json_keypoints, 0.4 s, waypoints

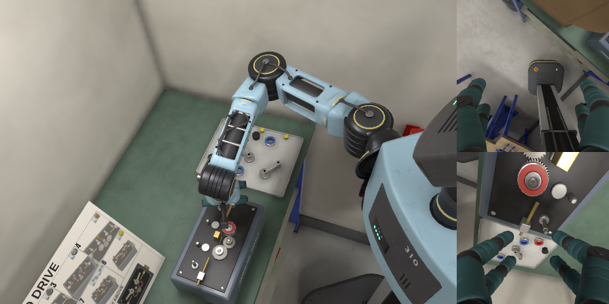R 387 -318 1034, -7 -36 -93, 98 -20 0, 46, tips 18 -31 131, 19 31 131, -19 31 131, -19 -31 131. L 379 162 1217, 0 0 -100, 0 -100 0, 112, tips 19 66 131, 19 -66 131, -19 -66 131, -19 66 131. Base. Camera 419 207 1978, -7 -57 -82, -96 25 -10
{"right": {"points": [395.4, -274.5, 1145.9, 354.3, -311.1, 1034.3, 419.0, -324.0, 1034.2], "thumb": [18.4, -31.0, 131.4], "index": [18.6, 31.1, 131.0], "middle": [-18.6, 30.6, 130.8], "ring": [-18.6, -30.7, 131.3]}, "left": {"points": [378.7, 162.6, 1337.2, 378.6, 96.6, 1217.3, 378.5, 228.3, 1217.1], "thumb": [18.6, 66.1, 131.0], "index": [18.6, -66.1, 131.0], "middle": [-18.6, -66.1, 131.0], "ring": [-18.6, 66.2, 131.0]}, "base": [0.0, 0.0, 0.000]}

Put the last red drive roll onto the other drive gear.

{"right": {"points": [365.5, -341.6, 1144.7, 356.4, -395.6, 1033.0, 415.1, -366.0, 1033.2], "thumb": [18.4, -31.4, 131.4], "index": [18.6, 31.5, 130.6], "middle": [-18.6, 30.8, 130.8], "ring": [-18.6, -30.4, 131.1]}, "left": {"points": [378.3, 162.3, 1337.3, 378.4, 96.3, 1217.4, 378.3, 228.0, 1217.2]}, "base": [0.1, 0.0, 0.000]}
